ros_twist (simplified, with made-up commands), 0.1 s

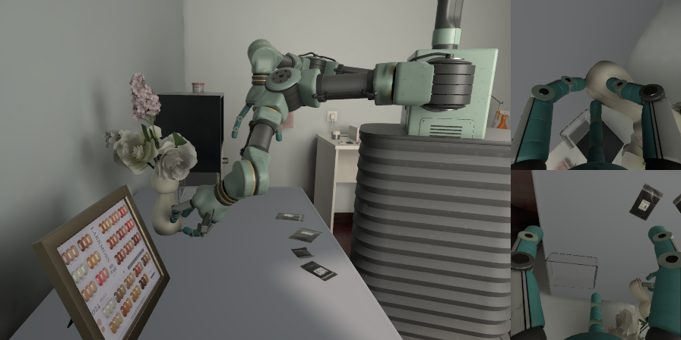R 522 13 227, 0 0 -100, 0 100 0, 142, tips 0 -82 147, 71 41 147, -71 41 147. L 620 339 41, 80 -15 -59, 45 80 40, 33, tips 0 25 146, 21 -12 146, -22 -13 146. Camera 187 1110 379, 29 -93 -23, -95 -31 2

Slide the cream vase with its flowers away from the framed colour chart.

right_twist: {linear: {x: 0.000, y: 0.000, z: 0.000}, angular: {x: 0.00, y: 0.00, z: 0.00}}
right_gripper: {position: 0.142}
right_thumb: {thumb_x: 0.000, thumb_y: 0.000, thumb_z: 0.000}
right_index: {index_x: 0.000, index_y: 0.000, index_z: 0.000}
right_middle: {middle_x: 0.000, middle_y: 0.000, middle_z: 0.000}
left_twist: {linear: {x: 0.041, y: -0.010, z: 0.003}, angular: {x: 0.00, y: 0.00, z: 0.00}}
left_gripper: {position: 0.034}
left_thumb: {thumb_x: 0.000, thumb_y: 0.000, thumb_z: 0.000}
left_index: {index_x: 0.000, index_y: 0.000, index_z: 0.000}
left_middle: {middle_x: 0.000, middle_y: 0.000, middle_z: 0.000}
